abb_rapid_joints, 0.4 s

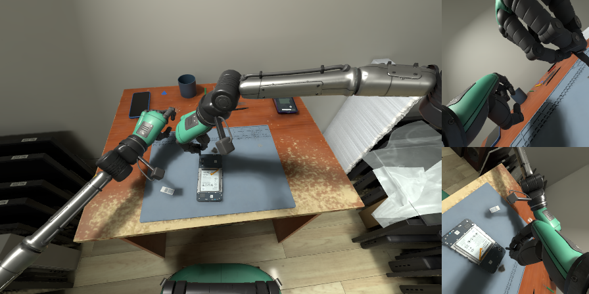R joints 100 24 -105 100 88 -45 -22, 457 65 842, 21 -12 -97, -7 99 -14, 1, tips 13 35 124, 21 50 123, 4 52 123, -9 33 67, -19 34 62. L joints 9 39 -22 106 -19 -4 46, 574 161 824, 74 -24 -63, -53 37 -76, 11, tips 17 -29 106, 18 -65 108, 7 -44 74, -10 -40 66, -21 -39 60. Torso joints 217. Base. Head 0 44. Camera 148 0 1258, 60 0 -80, 0 -100 0
T_ROB_R: MoveAbsJ [100.2,23.9,-105.0,100.1,88.1,-44.8,-22.3], vmax, fine, tool0;
T_ROB_R: g_MoveTo 0.6;
T_ROB_R: Set_thumb [13.0,35.3,124.4];
T_ROB_R: Set_index [21.0,49.8,122.8];
T_ROB_R: Set_middle [4.1,52.0,123.0];
T_ROB_R: Set_ring [-8.7,32.8,67.2];
T_ROB_R: Set_little [-19.5,33.8,62.2];
T_ROB_L: MoveAbsJ [9.0,38.8,-22.3,106.2,-18.5,-3.5,45.8], vmax, fine, tool0;
T_ROB_L: g_MoveTo 10.6;
T_ROB_L: Set_thumb [17.4,-28.6,106.3];
T_ROB_L: Set_index [17.8,-64.8,107.8];
T_ROB_L: Set_middle [6.5,-43.6,74.0];
T_ROB_L: Set_ring [-9.6,-40.0,65.9];
T_ROB_L: Set_little [-20.9,-39.2,59.7];
Set_torso [217.0];
Set_base [0.0,0.0,0.0];
Set_head [0.1,43.9];

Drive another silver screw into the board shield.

T_ROB_R: MoveAbsJ [100.6,23.7,-105.5,100.8,85.7,-44.5,-17.6], vmax, fine, tool0;
T_ROB_R: g_MoveTo 0.0;
T_ROB_R: Set_thumb [12.2,38.4,123.7];
T_ROB_R: Set_index [20.9,49.0,122.6];
T_ROB_R: Set_middle [4.4,50.0,122.5];
T_ROB_R: Set_ring [-8.8,32.0,67.8];
T_ROB_R: Set_little [-19.0,33.4,62.5];
T_ROB_L: g_MoveTo 11.1;
T_ROB_L: Set_thumb [17.3,-28.0,106.5];
T_ROB_L: Set_index [18.0,-64.7,107.8];
T_ROB_L: Set_middle [6.5,-43.7,74.2];
T_ROB_L: Set_ring [-9.6,-40.0,65.8];
T_ROB_L: Set_little [-20.6,-39.3,59.8];
Set_base [0.0,0.1,0.0];
Set_head [0.2,43.9];
